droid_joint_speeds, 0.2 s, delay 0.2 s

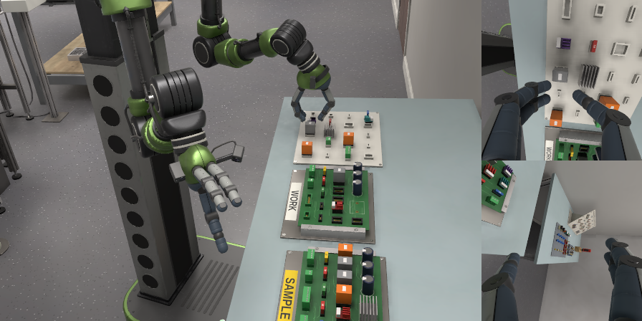R joints 44 6 129 1 -109 -1, 459 -582 258, 67 -62 -41, 30 -28 91, 126, tips 0 -75 146, 12 74 147, -12 74 147. L joints -25 -14 128 -22 -83 -146, 388 119 75, -4 -1 -100, 97 22 -4, 33, tips 0 25 145, 12 -24 147, -12 -24 146. Torso joints 693. Base. Camera 775 -1138 787, -37 75 -54, 91 40 -8

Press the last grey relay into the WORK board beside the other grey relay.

[0.00, 0.00, 0.01, 0.00, 0.00, 0.00, 0.00, 0.000, 0.000, 0.000, 0.000, 0.000, 0.000, 0.000, 0.000, 0.000, 0.01, -0.01, -0.01, 0.01, 0.03, 0.00, 0.74, 0.000, 0.000, 0.000, 0.000, 0.000, 0.000, 0.000, 0.000, 0.000, 0.000, 0.000, 0.000, 0.00]
